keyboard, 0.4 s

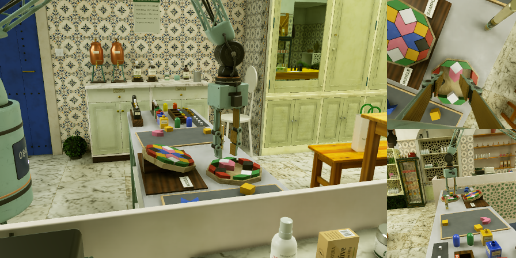R 120 374 1048, 1 100 0, 87 -1 49, 54. Camera 1204, 0 27 96, 100 -1 0

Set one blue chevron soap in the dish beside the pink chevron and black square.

> a35 r8 s73 e7 z10
